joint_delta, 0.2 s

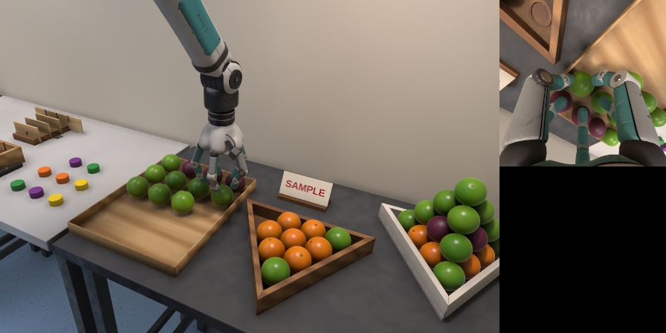R joints -15 63 80 0 37 -91, 647 161 932, 0 0 -100, -28 96 0, 57, tips 0 -36 147, 34 -11 147, 22 30 147, -21 29 147, -35 -11 147. Torso joints 892. Base. Camera 194 -467 1404, 57 66 -49, 77 -64 4

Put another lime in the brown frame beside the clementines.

R501524483500493499501t500500500i500500500m500500500r501500500l500500500 B500500500
